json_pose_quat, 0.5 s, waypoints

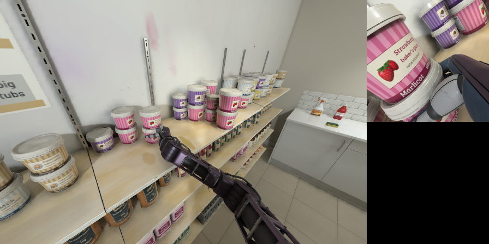R 665 23 1366, 64 73 -22, 75 -66 -1, 80, tips 12 -10 103, 17 86 105, 3 80 105, -11 80 103, -23 78 90. Base. Head -11 28. Camera 141 -20 1688, 87 -17 -47, -19 -98 0
{"arm": {"position": [0.665, 0.023, 1.366], "rotation": [0.260, -0.712, -0.320, -0.569], "gripper": 0.080, "thumb": [0.012, -0.010, 0.103], "index": [0.017, 0.086, 0.105], "middle": [0.003, 0.080, 0.105], "ring": [-0.011, 0.080, 0.103], "little": [-0.023, 0.078, 0.090]}, "base": [0.000, 0.000, 0.000], "head": [-0.191, 0.488]}

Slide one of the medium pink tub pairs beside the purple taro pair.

{"arm": {"position": [0.749, -0.026, 1.366], "rotation": [0.242, -0.722, -0.305, -0.572], "gripper": 0.065, "thumb": [0.014, 0.031, 0.105], "index": [0.016, 0.069, 0.108], "middle": [0.003, 0.069, 0.104], "ring": [-0.010, 0.076, 0.103], "little": [-0.023, 0.079, 0.090]}, "head": [-0.189, 0.488]}
